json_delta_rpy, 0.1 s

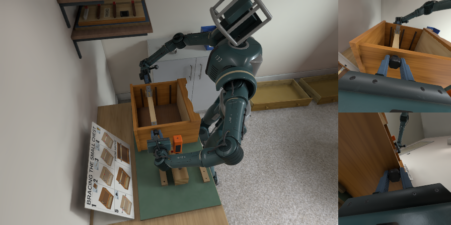R 515 -67 979, -25 97 0, 16 4 99, 29. L 415 316 979, 27 -93 -24, -96 -26 -6, 29. Base. Camera 297 946 1850, 5 -67 -75, -100 -8 0

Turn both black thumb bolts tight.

{"right": {"rotation": {"roll": 0.0, "pitch": 0.2, "yaw": 0.0}, "grip": 0.35}, "left": {"grip": 0.35}}
